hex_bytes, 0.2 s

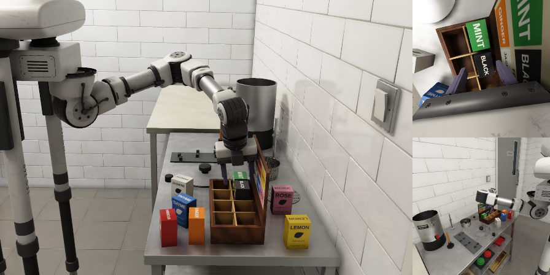R 105 500 1052, 14 97 21, 99 -14 1, 65. Base. Camera 607, 1 34 94, 100 -2 0

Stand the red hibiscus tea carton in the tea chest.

79C77370B8127DA7F0693800800800
